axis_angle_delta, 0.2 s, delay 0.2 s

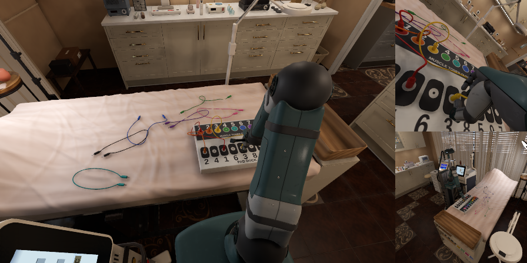R 490 -191 76, -1 0 -100, 90 -43 0, 16, tips 17 25 107, 17 69 108, 6 44 74. Base. Head -12 49. Camera 16 156 798, 64 -14 -75, -21 -98 0

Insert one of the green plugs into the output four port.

position: 0.3 0.2 2.6; rotation: -0.55 0.10 0.83 1.8; gripper: 1.7; thumb: 0.0 0.0 0.0; index: 0.0 0.0 0.0; middle: 0.0 0.0 0.0
base: 0.0 0.0 0.0
